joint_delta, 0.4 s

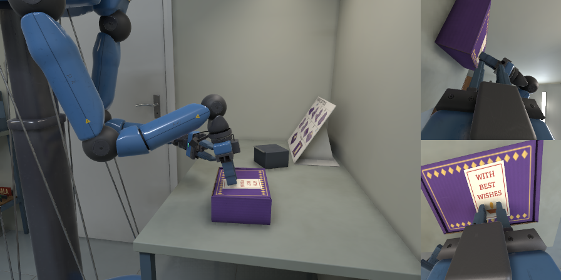R joints -22 11 101 -6 -99 21, 520 -65 90, 25 -1 -97, -2 -100 0, 25. L joints 5 -21 105 87 -51 3, 449 74 128, 69 -72 -10, 14 0 99, 30. Torso joints 727. Base. Camera 528 -883 412, -9 97 -24, 100 9 0

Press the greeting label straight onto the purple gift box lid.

R501501492501507500500 L499504498498500504500 B500500500
